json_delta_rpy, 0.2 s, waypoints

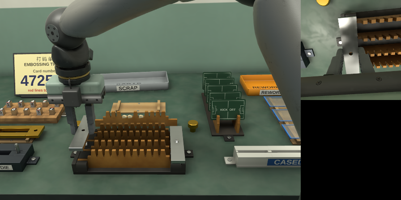R 354 444 876, 0 0 -100, 0 -100 0, 28. Camera -205 260 1239, 88 5 -47, 4 -100 -3

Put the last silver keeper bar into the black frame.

{"arm": {"position": {"x": 1.4, "y": -1.2, "z": -5.6}, "rotation": {"roll": -0.1, "pitch": -0.1, "yaw": 0.0}, "grip": 0.01}}
